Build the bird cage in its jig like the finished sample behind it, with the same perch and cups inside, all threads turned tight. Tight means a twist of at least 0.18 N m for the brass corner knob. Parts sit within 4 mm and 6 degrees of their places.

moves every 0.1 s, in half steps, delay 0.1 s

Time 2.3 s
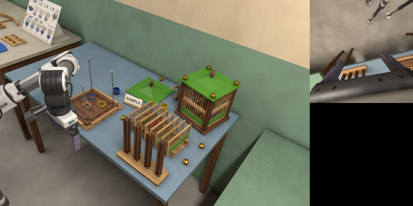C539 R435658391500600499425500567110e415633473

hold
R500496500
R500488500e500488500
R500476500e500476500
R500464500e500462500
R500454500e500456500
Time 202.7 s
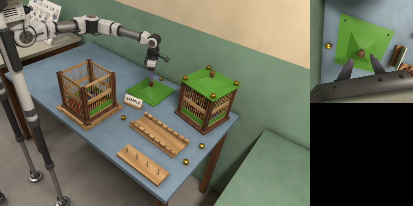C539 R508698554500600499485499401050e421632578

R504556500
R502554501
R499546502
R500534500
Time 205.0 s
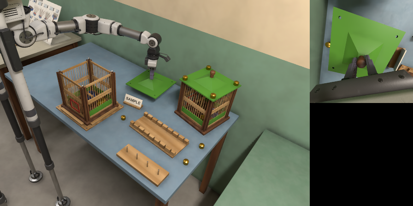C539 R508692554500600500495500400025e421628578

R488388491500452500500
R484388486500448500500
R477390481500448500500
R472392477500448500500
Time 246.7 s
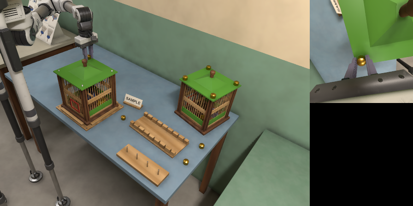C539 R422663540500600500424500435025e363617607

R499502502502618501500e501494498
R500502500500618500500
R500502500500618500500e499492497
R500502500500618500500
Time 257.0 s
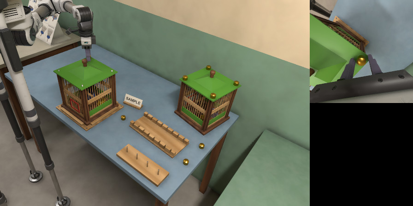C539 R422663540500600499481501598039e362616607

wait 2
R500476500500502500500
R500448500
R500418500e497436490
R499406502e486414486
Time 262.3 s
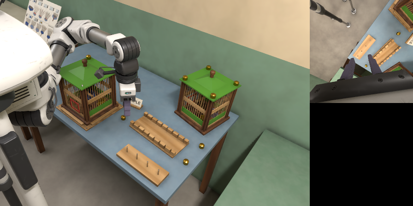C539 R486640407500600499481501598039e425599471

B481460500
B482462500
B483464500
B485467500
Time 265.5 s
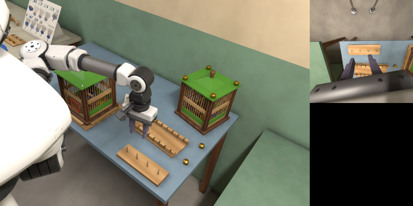C539 R495662405500600499406500534039e408603430

R482538566500428500500
R482538566500428500500
R482538566501428498500
R482538566502430501500
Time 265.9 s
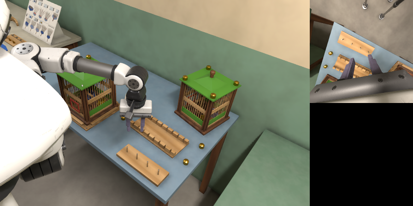C539 R491669418501600499401500485039e401605428

R482538566502430501500
R482538566500430500500
R482538566500428500500
R482538566500428500500
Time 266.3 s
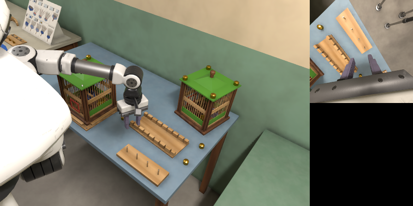C539 R488677432500600499420500440039e398607427

R483538564502428501500
R482538566502430501500
R483538564500430500500
R482538566501428498500
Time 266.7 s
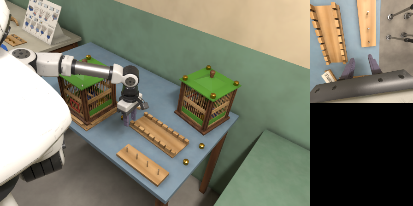C539 R484685445500600499458499409039e397610427

R484538567503428499500
R482538566502428501500
R485540565500430500500
R482538566500430500500
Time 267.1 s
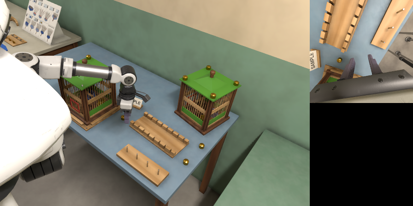C539 R481693458501600499507499400039e398614428

R482538566500430500500
R482538566502428501500
R481542570502428501500
R479546575502432501500
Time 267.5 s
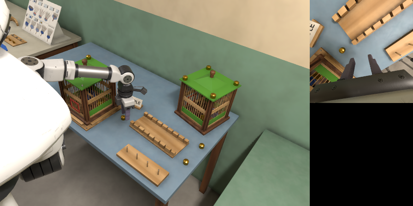C539 R478701471500600499554499416039e400619429

R478546577500446500500
R482544572501462498500
R485532558503478499500
R490524539502490501500
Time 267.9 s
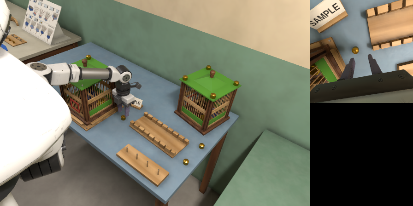C539 R474709485501600499576499435039e405625431

R494512521
R499504508500500500500
hold
hold
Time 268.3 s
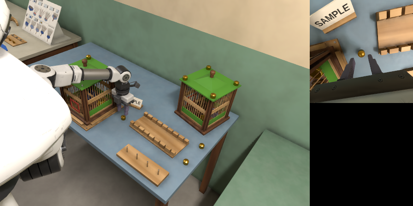C539 R473711488501600499577499436039e407626432

hold
R502518501
R502534501
R502546501
R501544503
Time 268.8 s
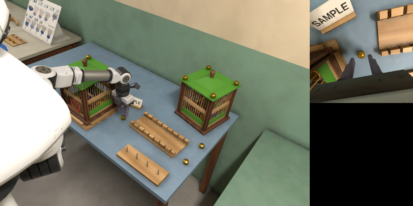C539 R473715488501600499577499436039e408629432

R499538502
R500528500
R500514500
hold
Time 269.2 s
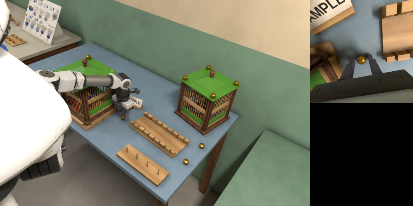C539 R473722488501600499577499436039e409633432

hold
R500500500500500500461
hold
hold
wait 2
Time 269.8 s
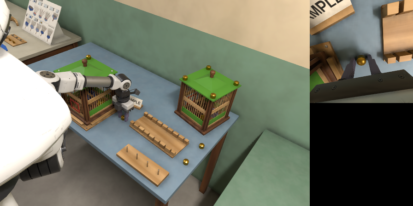C539 R473722489501600500577499436025e409633432

hold
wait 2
R500472500
R500442500500498500500
R499410502502482501500
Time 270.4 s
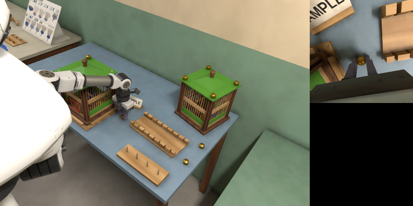C539 R473717489501600500577499437024e408630432

R497400501500466500500
R499400502500446500500
R499412502500434500500
R499418502500428500500
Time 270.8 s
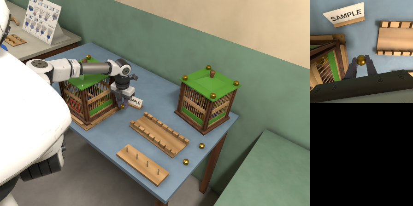C539 R473698489501600500594500465024e406619431

R497422503498428499500
R495420507498428499500
R495422509500428500500
R495420509500428500500
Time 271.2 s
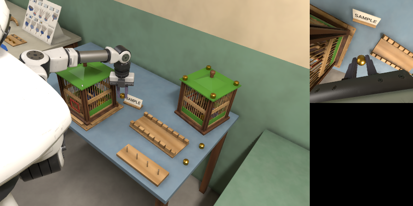C539 R472682490501600500599499514024e405610430

R493422508500428500500
R491422514500428500500
R489424517500428500500
R485426522500428500500
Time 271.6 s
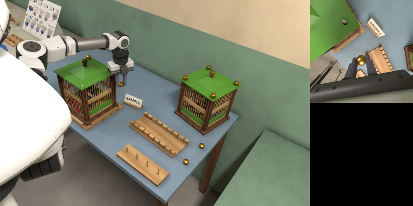C539 R471667492501600500580499560024e406601429

R481430529499428502500
R472442541499428502500
R466458551500430500500
R459472559500436500500
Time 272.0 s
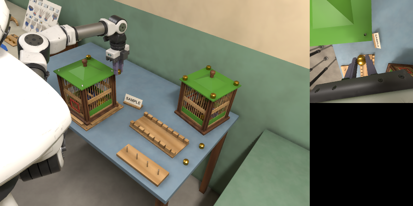C539 R466655500500600499542500591024e410595429

R458480561500448500500
R466488551500468500500
R475492538502484501500
R486496520
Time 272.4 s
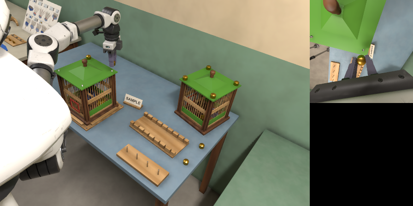C539 R459652510501600499517501598024e416597431

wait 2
R500500500
hold
R500508500
R499526502
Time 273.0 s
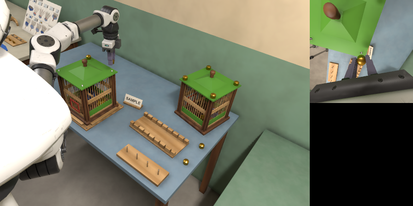C539 R458652511500600500517500599024e416597431

R497540501
R497542501
R500532500
R500524500
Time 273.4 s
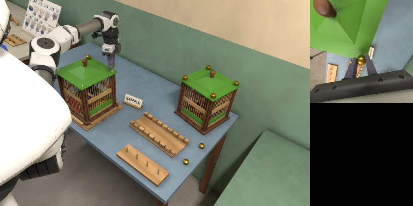C539 R458659512500600500517500599024e415601432

R500516500
R500512500
R500508500
R500506500
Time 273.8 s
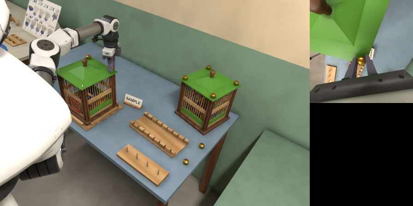C539 R458662512500600500517500599024e415602432

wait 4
R497500501
hold
hold
R497500501500544500500
R497500501500588500500
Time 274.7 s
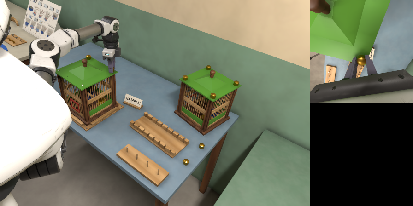C539 R458663512500600500518500598024e415602432

R497500501500612500500
R497500501500614500500
R497500501500616500500
R497502501500616500500
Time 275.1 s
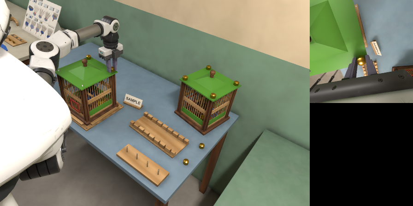C539 R458663511501600500580500560024e414604432

R497502501500616500500
R499502502499616502500
R499502502499616502500
R499502502500614500500
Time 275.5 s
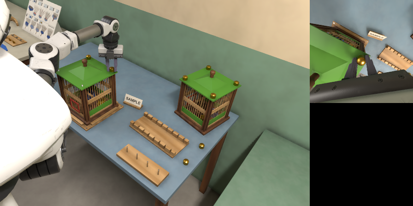C539 R458663511500600500599500485024e414606432

R499502502500614500500
R499502502500616500500
R499502502500616500500
R499502502500616500500
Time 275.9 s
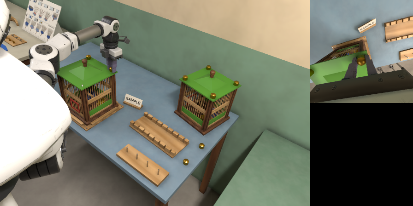C539 R458663512500600500559500419024e413607433

R499502502500614500500
R499502502500616500500
R499502502500616500500
R499502502500616500500
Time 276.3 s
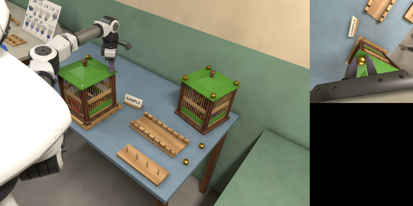C539 R458663512500600500484500401024e413608433

R499502502500614500500
R499502502499614502500
R499502502499616502500
R499502502500616500500
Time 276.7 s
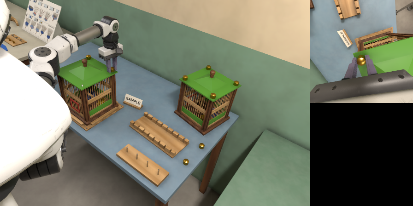C539 R458663512500600500419500442024e413609433

R499502502500616500500
R499502502499610502510
R499502502499586502508
R499502502500556500500
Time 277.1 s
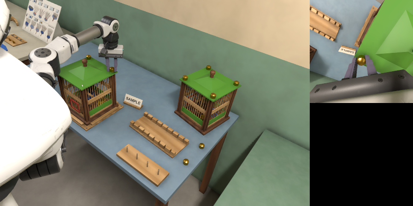C539 R458663512500600500401500515024e413610433

hold
R500500500500494500500
R501498498500448500500
R501500498500408500500
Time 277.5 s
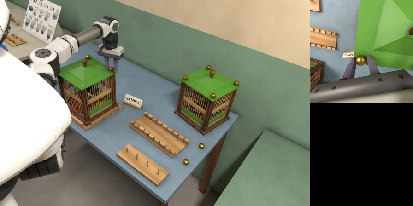C539 R457663512501600500403501525032e413610433

R500500500500384500500
R500500500500380500500
R500500500500380500500
R500502500500382500500
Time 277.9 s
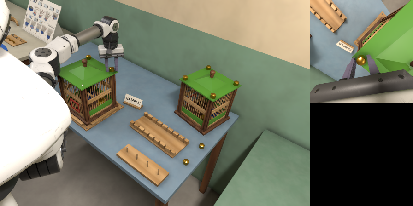C539 R458663512500600500413500450032e413609433

R500500500500380500500
R500500500500380500500
R500500500502380501500
R500500500502382501500
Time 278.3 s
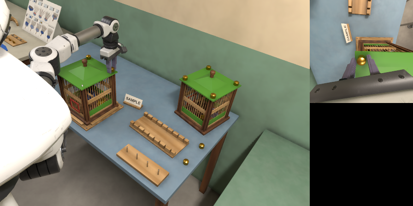C539 R457663512500600500477500403032e413609433

R500498500500380500500
R500498500500380500500
R500500500500380500500
R500502500500382500500
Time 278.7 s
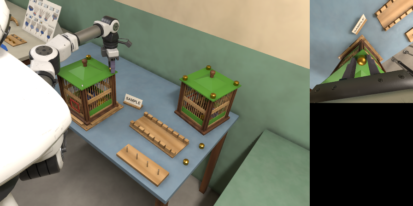C539 R458663512500600500556500417032e414607433

R500500500500380500500
R500500500502380501500
R500500500502380501500
R500500500502382501500
